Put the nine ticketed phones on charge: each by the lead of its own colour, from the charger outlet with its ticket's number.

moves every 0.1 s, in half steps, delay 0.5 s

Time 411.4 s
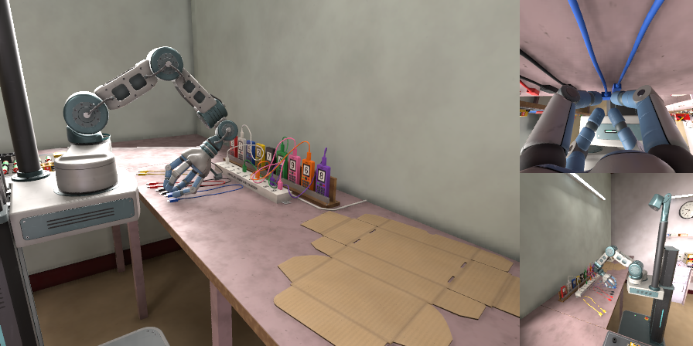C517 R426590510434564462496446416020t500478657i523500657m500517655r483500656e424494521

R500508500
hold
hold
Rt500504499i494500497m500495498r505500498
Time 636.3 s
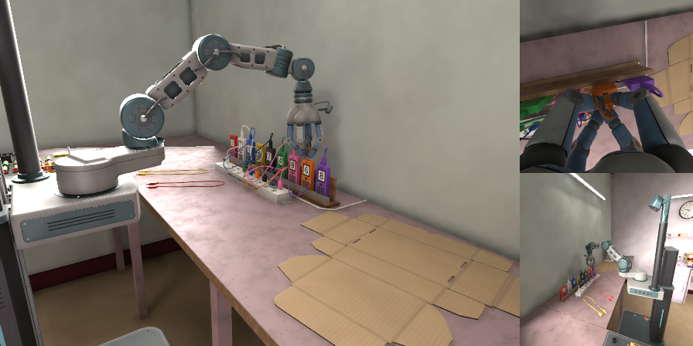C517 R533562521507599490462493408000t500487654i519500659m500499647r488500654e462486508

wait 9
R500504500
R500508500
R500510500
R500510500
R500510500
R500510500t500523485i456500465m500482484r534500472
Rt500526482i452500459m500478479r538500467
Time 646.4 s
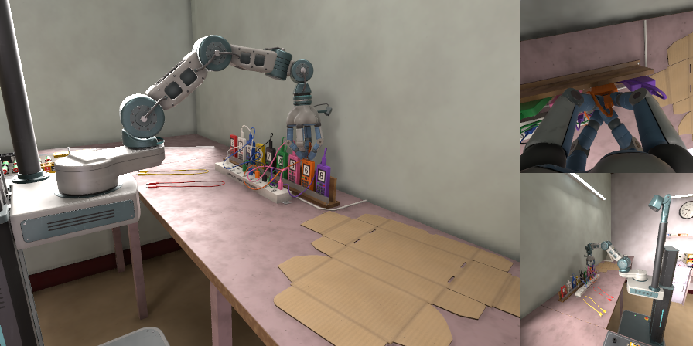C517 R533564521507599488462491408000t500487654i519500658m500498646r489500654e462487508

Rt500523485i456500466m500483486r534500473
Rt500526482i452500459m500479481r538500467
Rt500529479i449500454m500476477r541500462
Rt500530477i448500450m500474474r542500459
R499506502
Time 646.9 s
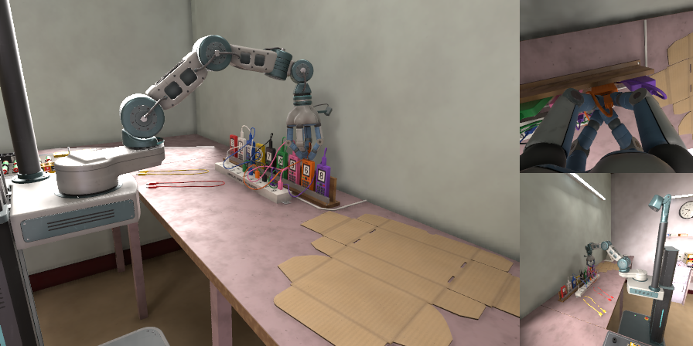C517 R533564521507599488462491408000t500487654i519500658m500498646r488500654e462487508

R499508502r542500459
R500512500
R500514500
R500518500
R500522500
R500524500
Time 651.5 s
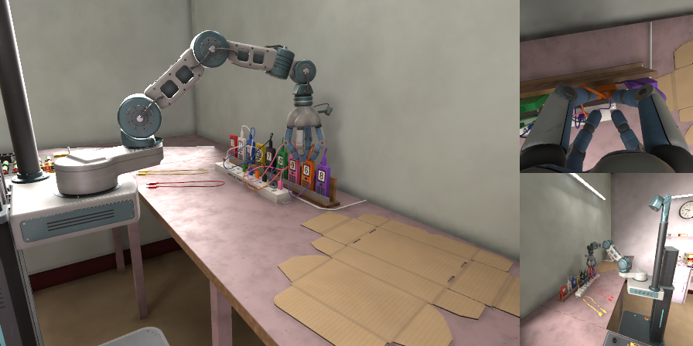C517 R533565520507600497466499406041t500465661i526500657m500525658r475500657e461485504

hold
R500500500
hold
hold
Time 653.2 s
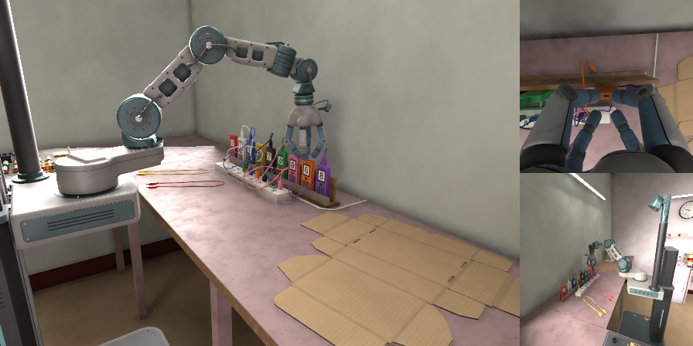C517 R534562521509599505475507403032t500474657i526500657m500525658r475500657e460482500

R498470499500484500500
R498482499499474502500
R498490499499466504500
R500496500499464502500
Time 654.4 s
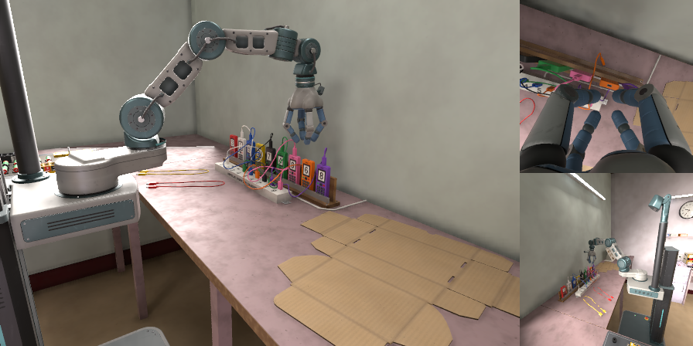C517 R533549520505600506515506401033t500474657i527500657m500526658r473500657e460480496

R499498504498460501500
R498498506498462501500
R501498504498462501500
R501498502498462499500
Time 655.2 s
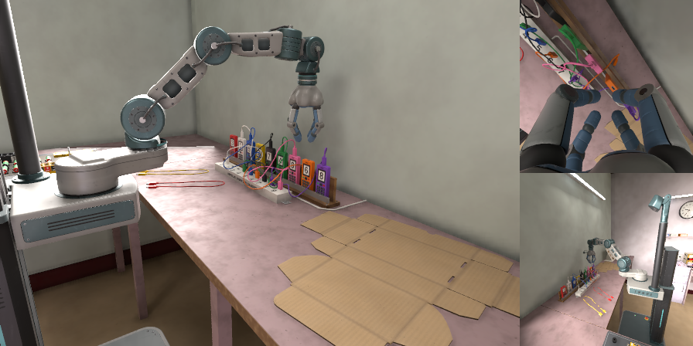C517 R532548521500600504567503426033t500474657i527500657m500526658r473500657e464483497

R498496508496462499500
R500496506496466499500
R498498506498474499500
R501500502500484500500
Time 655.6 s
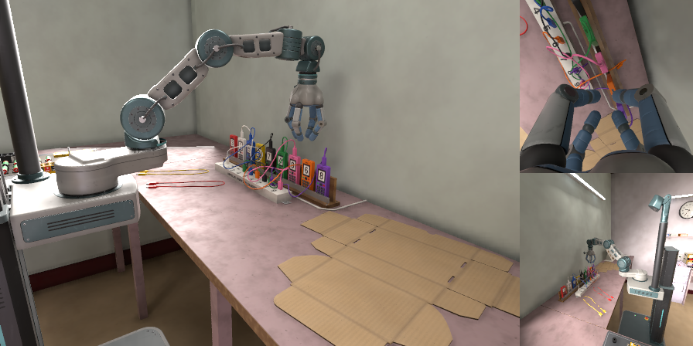C517 R532547522499600502585502447033t500474657i527500657m500526658r473500657e465485498

R500500500500492500500
hold
hold
hold
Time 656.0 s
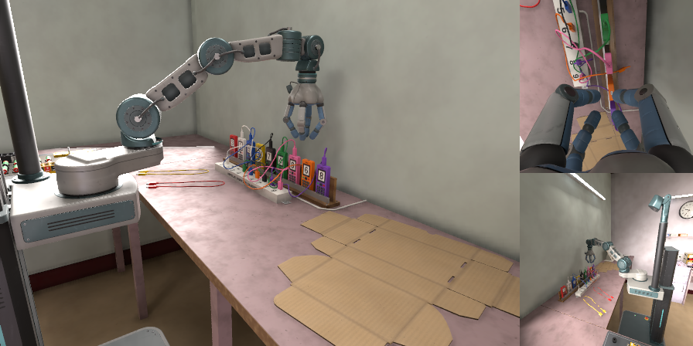C517 R532547524500600500596500473033t500474657i527500657m500526658r473500657e465490501

R507504504t500503500i497500500m500497500r503500500
R513508512t500503499i495500499m500495498r504500499
R522518523t500502500i497500500m500498500r503500500
R528524531t500503499i495500498m500495498r504500498
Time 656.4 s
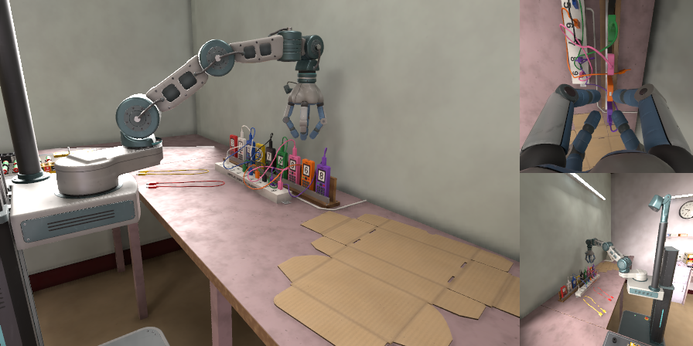C517 R532547524500600500598500480033t500474657i527500657m500526658r473500657e465490501

R529530536t500499500i501500500m500501500r499500500
R529536536t500500501r500500501
R523542536t500499501i502500501m500502501
R516546536
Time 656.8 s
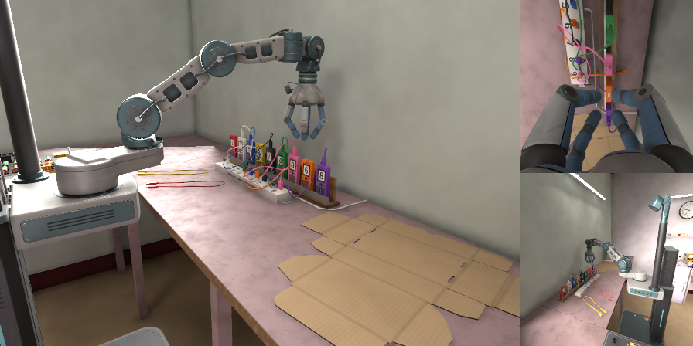C517 R534548525500600500598500480029t500476657i525500657m500524657r475500657e467491502

R513546533
R511546526
R509546517e508524509
R507546512e505514506
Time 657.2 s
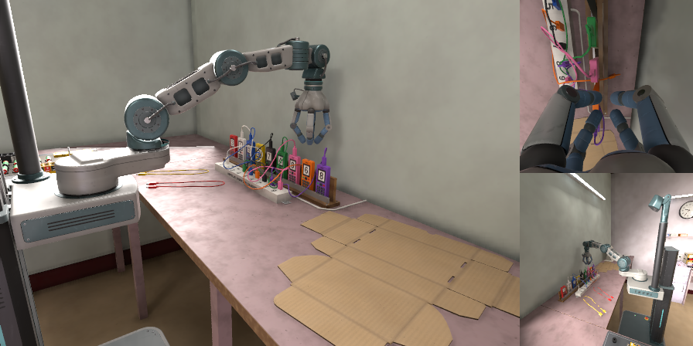C517 R539554532500600500598500480027t500477657i523500657m500523657r477500657e475498503

R506544508e503512505
R505540506
R503530505
R503520503
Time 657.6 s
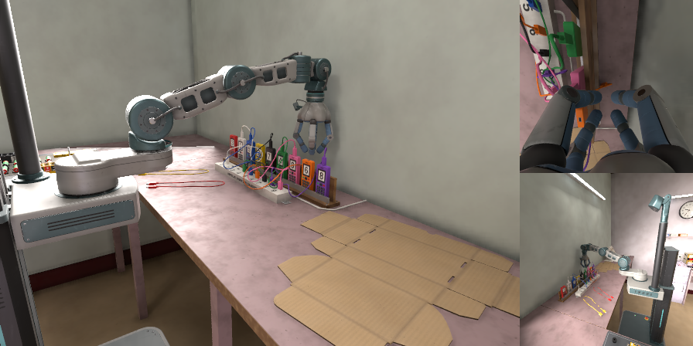C517 R542564539500600500598500480028t500477658i524500657m500524657r476500658e479507506

hold
R500502500
hold
hold
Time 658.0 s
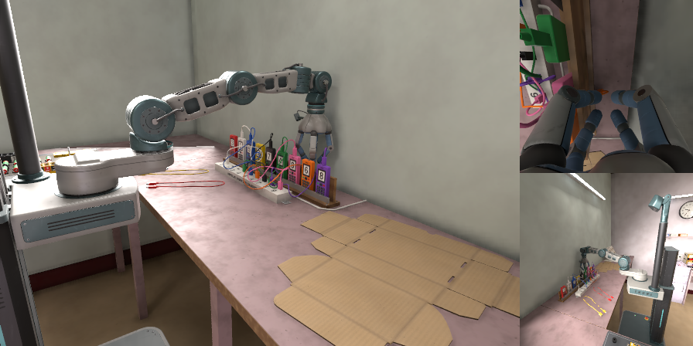C517 R543573541500600500598500480028t500477658i524500657m500524657r476500658e480510507

R500504500
R500510500
R500516500
R500522500
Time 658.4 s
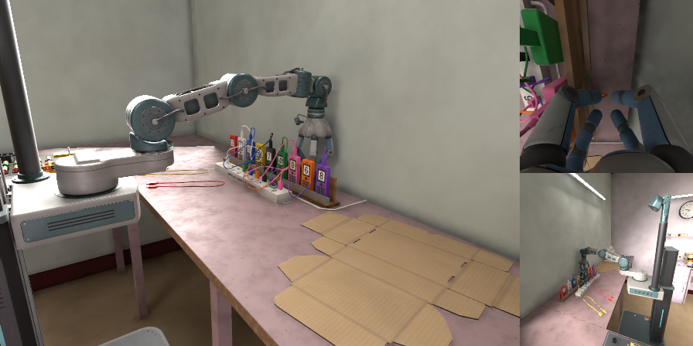C517 R544576541500600500598500480028t500477658i524500657m500524657r476500658e480511507

R498526499
R498526499
R500524500
R500524500
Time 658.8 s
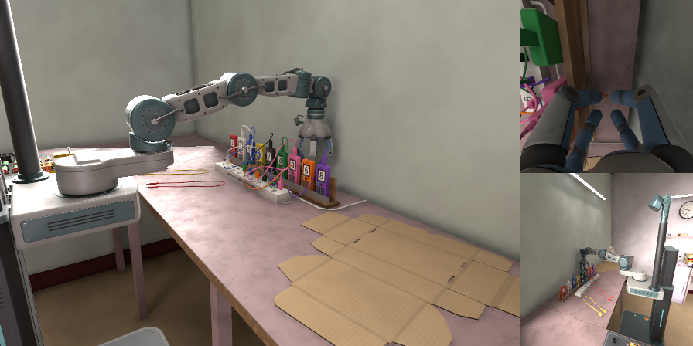C517 R544577541500600500598500480028t500477658i524500657m500524657r476500658e480511508

R500520500
R500512500
hold
hold
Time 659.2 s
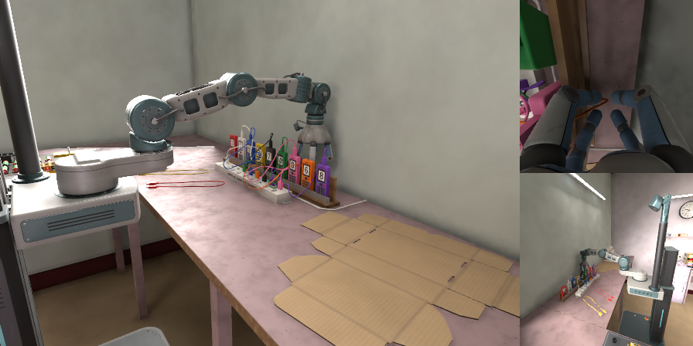C517 R543582541500600500598500480028t500477658i524500657m500524657r476500658e480511508

Rt500499500r499500500
hold
Rt500505500i495500500m500495500r505500500
hold
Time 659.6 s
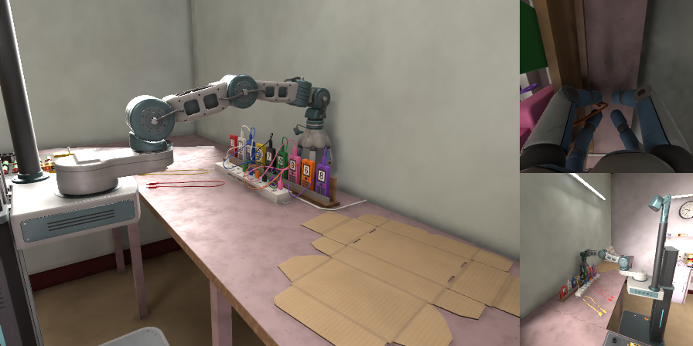C517 R544585541500600500598500480027t500477658i524500657m500524657r477500658e480513508

Rt500505500m500495500
Rt500505500i495500500m500495500r505500500
Rt500505500i495500500m500495500r505500500
Rt500505500m500495500r505500500
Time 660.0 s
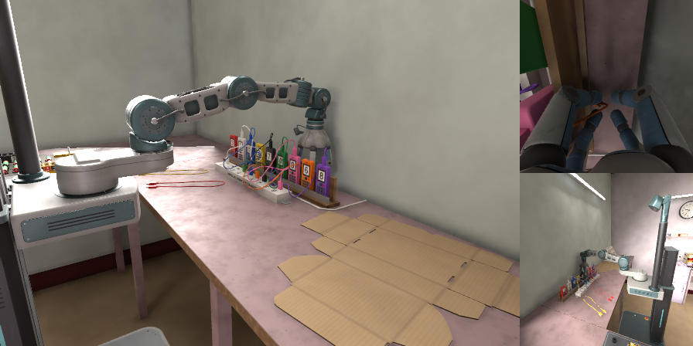C517 R543586541499600500598501480027t500477657i524500657m500524657r477500657e480514508

Rt500505500i495500500m500495500r505500500
Rt500505500i495500500m500495500r505500500
Rt500505500i495500500m500495500r505500500
Rt500506500i495500500m500495500r506500500
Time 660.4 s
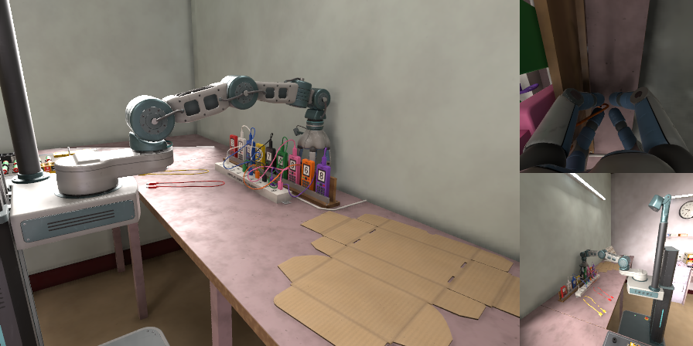C517 R543586541499600500598501480016t500483657i519500657m500518657r482500658e480513508

Rt500507499i494500499m500494499r507500499
Rt500508499i493500499m500493499r508500499
Rt500508498i492500499m500492499r510500498
Ri491500498m500491498
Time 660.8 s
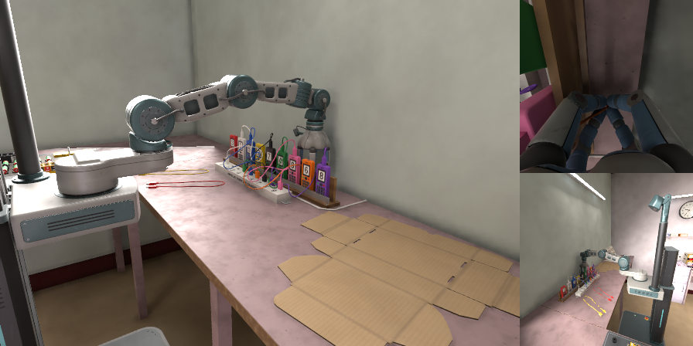C517 R543586541500600500598500480005t500489658i513500658m500513658r488500658e480513508

Ri489500497m500490497
Rt500511494i489500494m500488494r513500493
Rt500515493i484500491m500483491r518500490
Rt500517491i480500488m500480488r522500487
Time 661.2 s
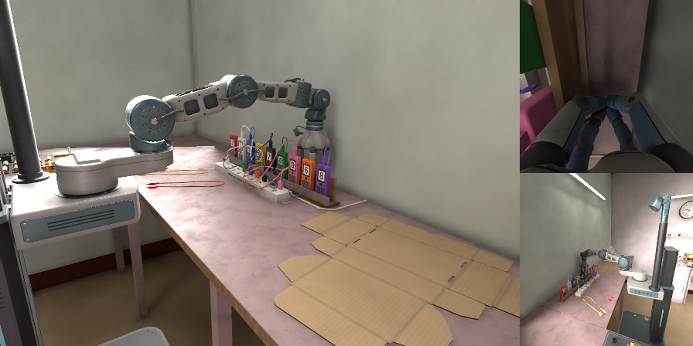C517 R543586541500600500598500480002t500490660i512500659m500512659r489500660e480513508

Rr522500488
hold
hold
hold
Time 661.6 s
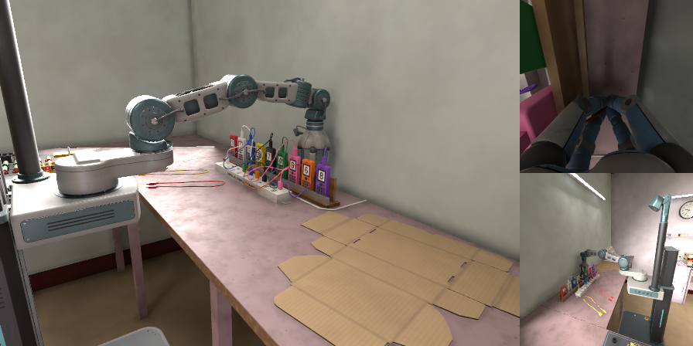C517 R543586541500600500598500480001t500490661i511500661m500511661r489500662e480512508

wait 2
R500494500
R500486500
R500476500
R498468499
R498464499
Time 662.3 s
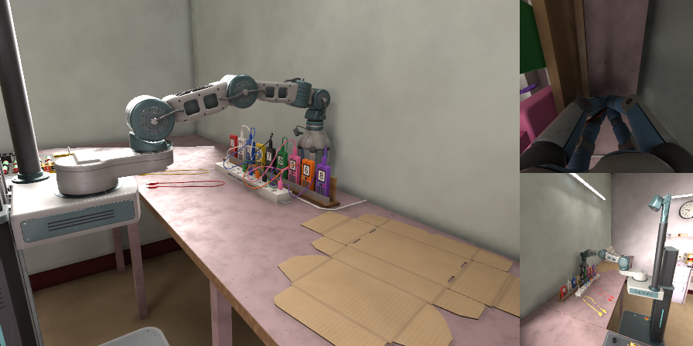C517 R543586541500600500598500480000t500491661i511500660m500510661r490500661e480513508

R500466500
R500472500
R500482500
hold
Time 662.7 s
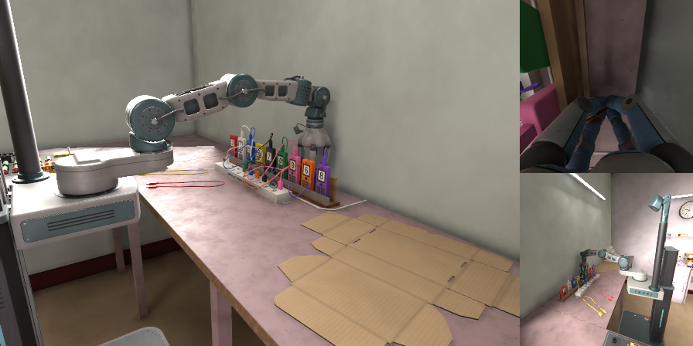C517 R543583541500600500598500480000t500491661i511500660m500510661r490500661e480512508

R498498499
hold
hold
hold
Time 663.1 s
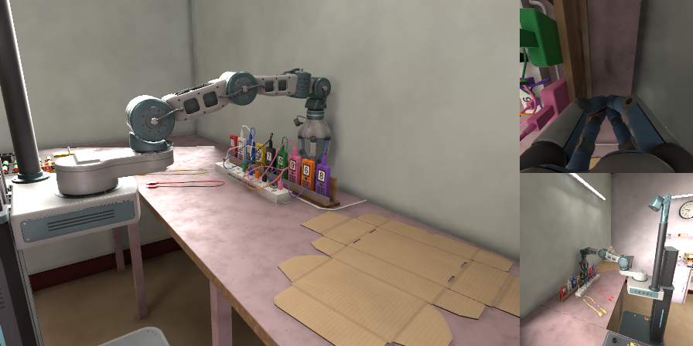C517 R543577541500600500598500480000t500491661i511500660m500510661r490500661e480510507

hold
R500500500
R500498500
R501490498
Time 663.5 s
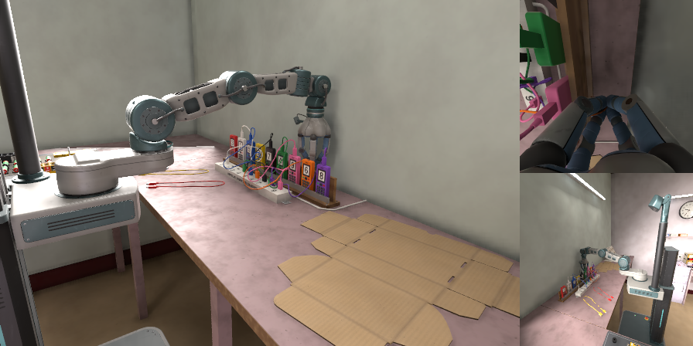C517 R543575541500600500598500480000t500491661i511500660m500510661r490500661e480510507

R501478496
R500466492501500498500
R502456488
R501452484501500498500
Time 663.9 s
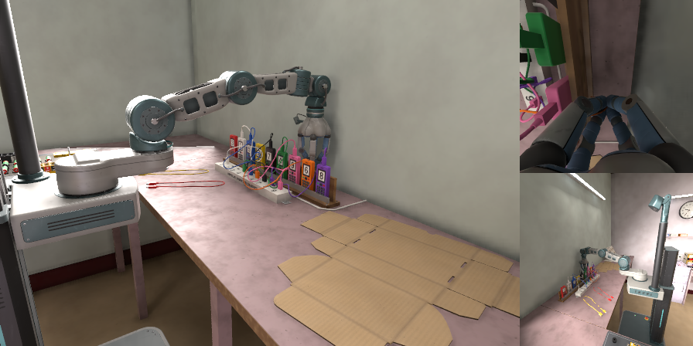C517 R543575541500600500598500480000t500491661i511500660m500510661r490500661e480510507

R504454478503500497500
R505456470503500497500
R504458466503500497500
R500466465503500497500
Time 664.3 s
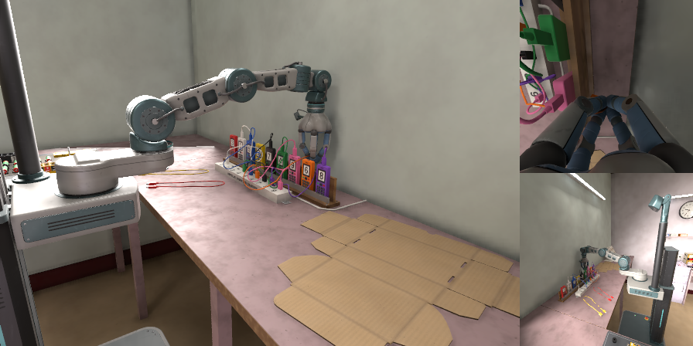C517 R543570540501600500598499480000t500491661i511500660m500510661r490500661e479508507

R494472465
R485480468
R476490470
R467496471498500501500
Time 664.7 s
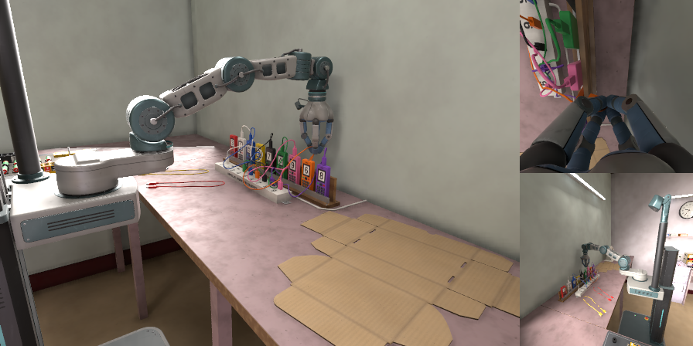C517 R544560535503600502598497480000t500491661i511500660m500510661r490500661e478501503

R462500472497500503500
R462502472496500505500
R464504473496500505500
R464504474496500505500
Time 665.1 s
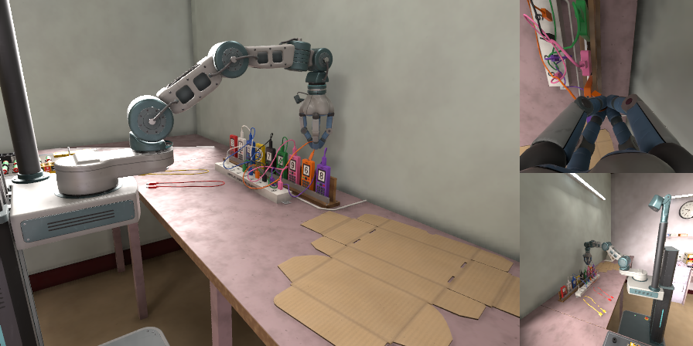C517 R543555528505600504598496480000t500491661i511500660m500510661r490500661e474491498

R464502474
R462496472497500503500
R461490469
R459482471
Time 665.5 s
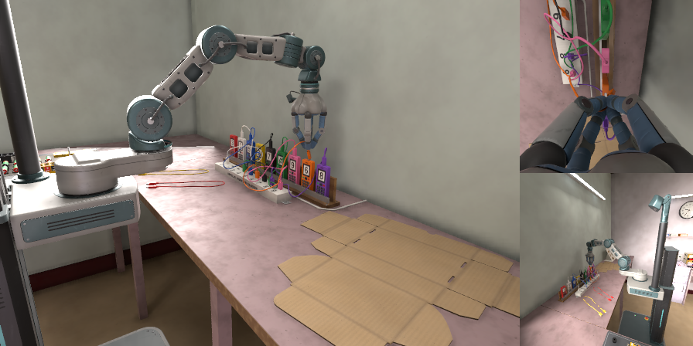C517 R535554522503600502598498480000t500491661i511500660m500510660r490500661e467482496

R457476470499500502500
R457470470
R460472473
R470480481
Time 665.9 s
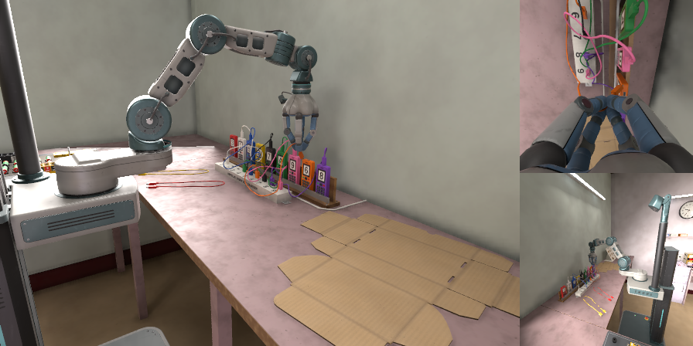C517 R527554516501600500598499480000t500491661i511500660m500510660r490500661e460476493

R483488488
hold
R499498498
hold
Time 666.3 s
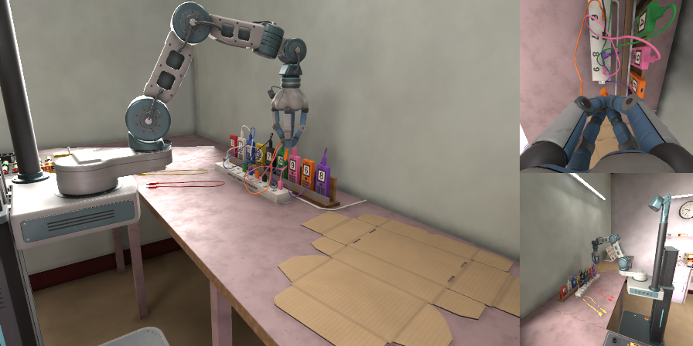C517 R518549510500600500598500480000t500491661i511500660m500510660r490500661e451470489

R500500500
hold
hold
hold
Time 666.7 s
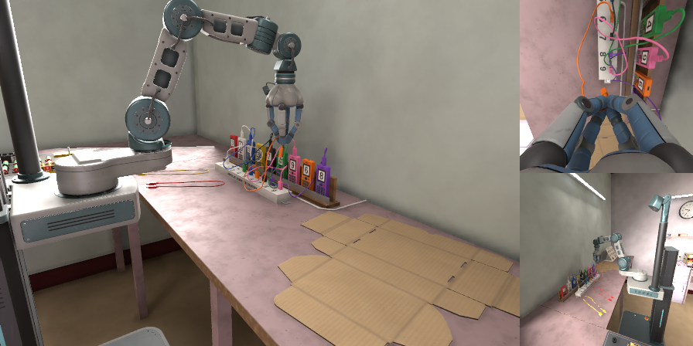C517 R515547508500600500598500480000t500491661i511500660m500510660r490500661e447468488

hold
R492504491
R484508483
R472514467
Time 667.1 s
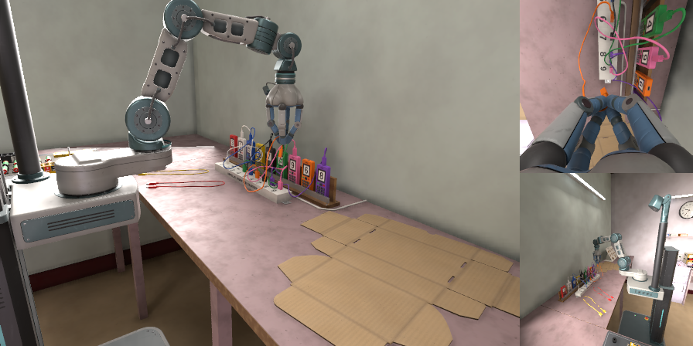C517 R515547508500600500598500480000t500491661i511500660m500510660r490500661e447468488

R461520455
R454524446
R452524446
R453530448
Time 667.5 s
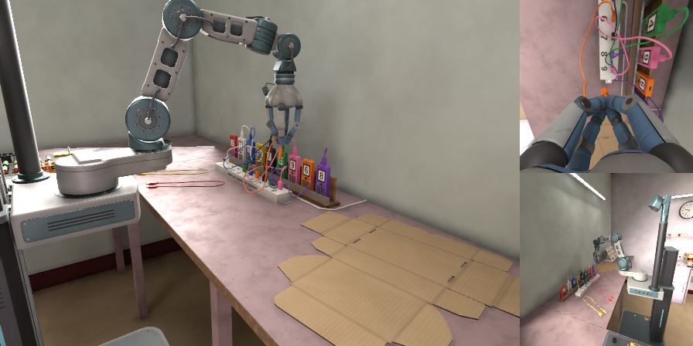C517 R514548507500600500598500480000t500491661i511500660m500510660r490500661e446467487

R458536454
R465546464
R473554473
R477560479
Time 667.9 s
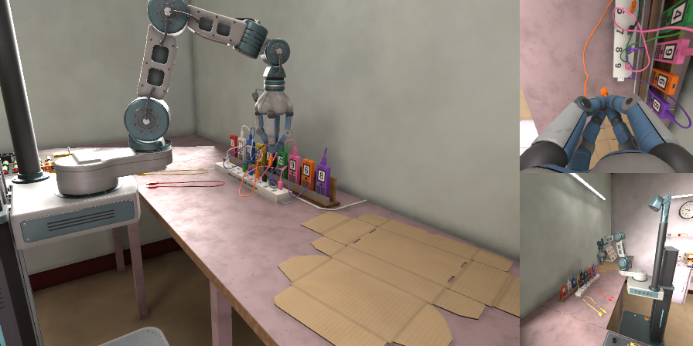C517 R505552497500600500598500480000t500491661i511500660m500510660r490500661e439465483

R480560482
R486552485
R490544491
R495536494
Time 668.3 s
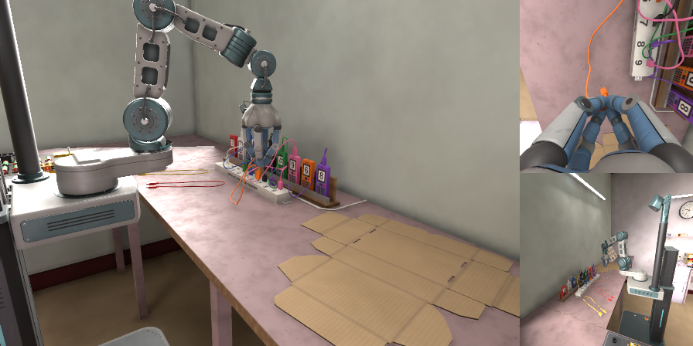C517 R497561488500600500598500480000t500491661i511500660m500510660r490500661e433463480

R497530497
R498528499
R500524500
R502518501
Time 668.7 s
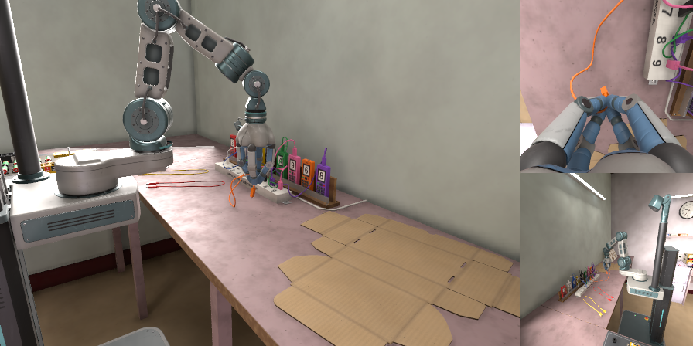C517 R493573485500600500598500480000t500491661i511500660m500510660r490500661e436464480

R500512500
hold
hold
hold
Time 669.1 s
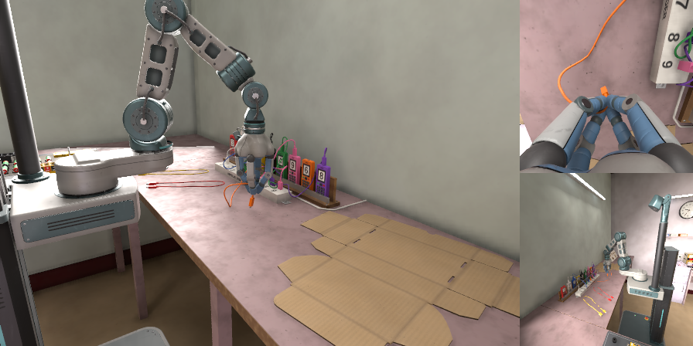C517 R493579484500600500598500480000t500491661i511500660m500510660r490500661e440465480

hold
Rt500514492i483500490m500482490r519500489
Rt500507495i490500494m500491494r510500493
Rt500498496i499500496m500500496r500500495
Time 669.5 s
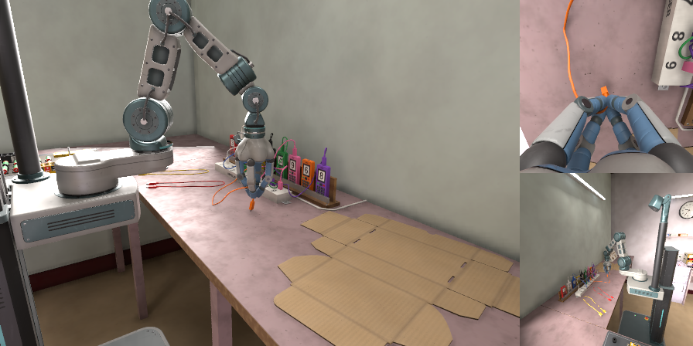C517 R493582484500600500598500480000t500491661i511500660m500510660r490500661e442465480

Rt500496497i502500497m500503497r497500496
Rt500496497i502500497m500503497
Ri501500499m500502499r499500499
Rt500499500
hold
Rt500501500i497500499m500497499r503500499
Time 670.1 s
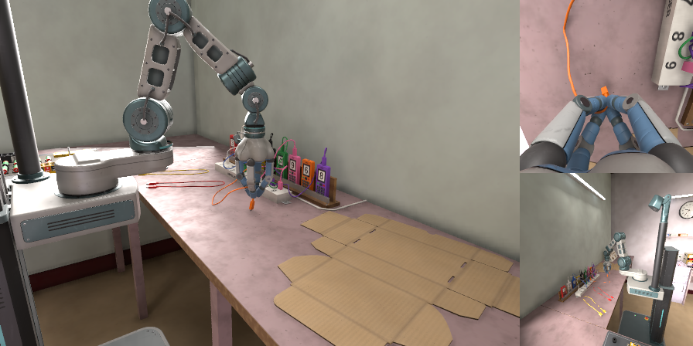C517 R493581484500600500598500480002t500490660i512500659m500511660r489500660e442465480

Rt500505498i492500496m500492496r509500496
Rt500507496i489500494m500489494r512500494
Ri491500496m500491496r509500496
Rt500503498i495500497m500494497r506500497
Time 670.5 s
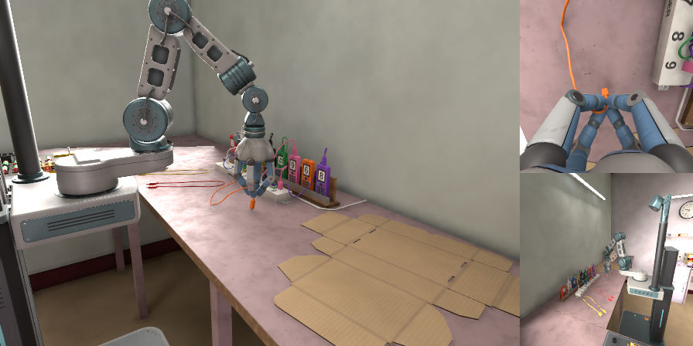C517 R493581484500600500598500480008t500486657i513500657m500514657r486500657e442465480

Rt500502499i495500498
hold
Rt500503499i494500497
R500502500i495500497r505500497
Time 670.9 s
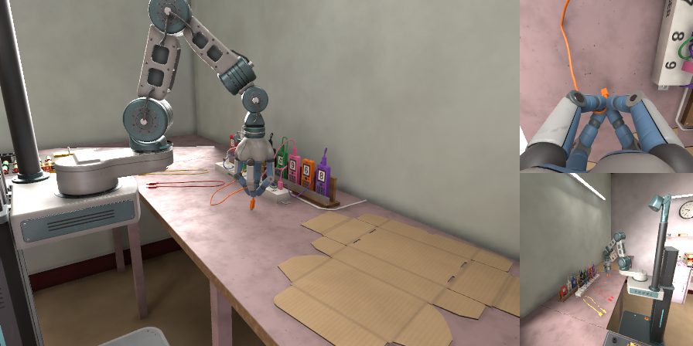C517 R493581484500600500598500480004t500488656i511500656m500511656r489500656e442465480

R500504500t500501500i499500499m500498499r501500499
R500506500t500497501i503500501m500503501r497500501
R500508500t500496501i504500501m500504501r496500501
hold
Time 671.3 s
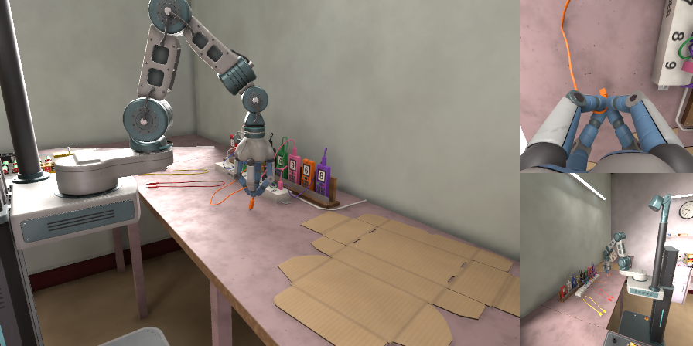C517 R493581484500600500598500480004t500488656i511500656m500511656r489500657e442465480

R500502500
hold
hold
hold
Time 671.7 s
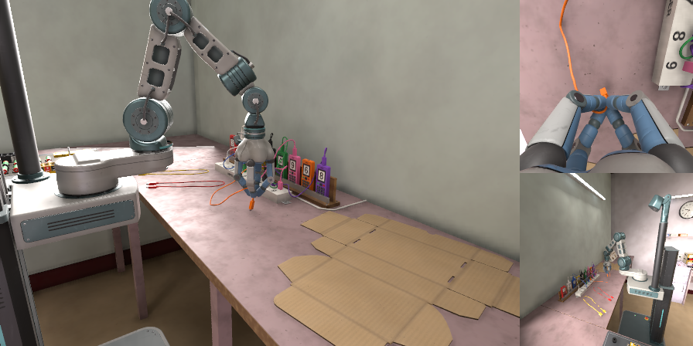C517 R493582484500600500598500480005t500487657i512500656m500512657r488500657e443465480

hold
R500502500
R500504500
R498506499
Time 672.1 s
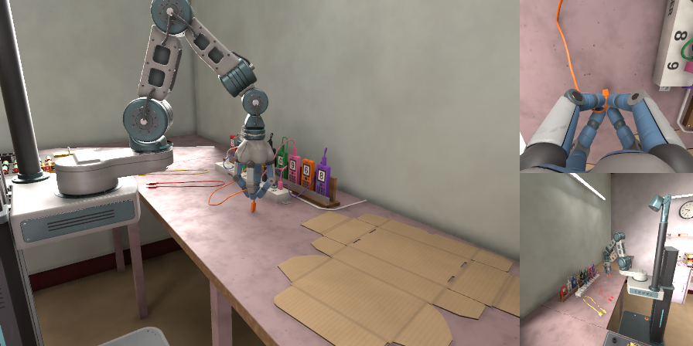C517 R493583484500600500598500480012t500484658i515500657m500515657r485500658e443466480

R498508501
R498510501
R499510502
R500510500
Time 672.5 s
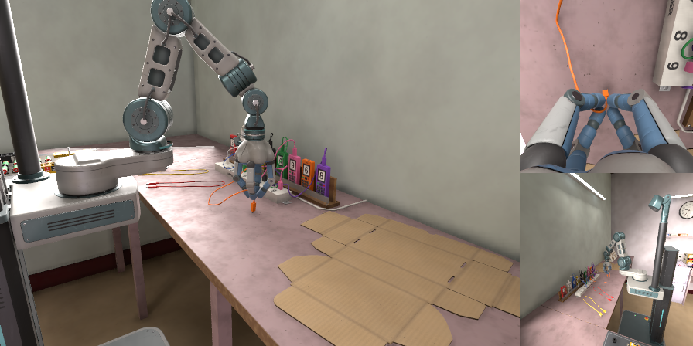C517 R493583484500600500598500480012t500484658i515500657m500515657r485500658e443466480

R498508499
R498506499
R500504500
hold
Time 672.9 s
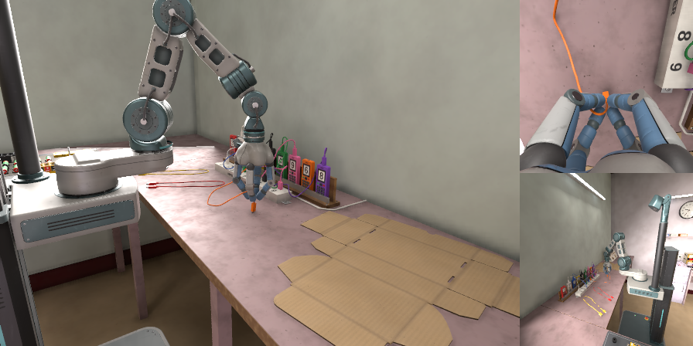C517 R492585484500600500598500480012t500484658i515500657m500515657r485500658e444466480

hold
R500500500
hold
hold
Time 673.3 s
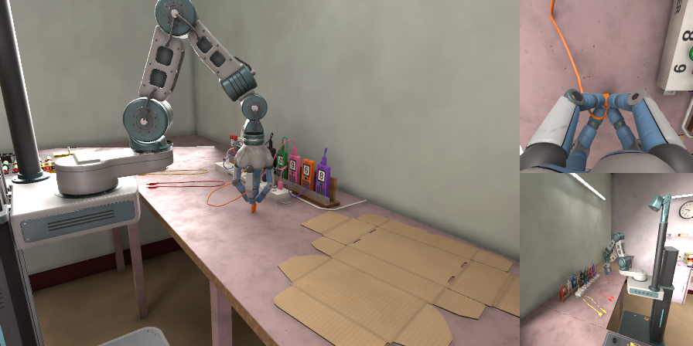C517 R492587484500600500598500480012t500484658i515500657m500515657r485500658e446466480

hold
R498502501
R497504503
R497506503
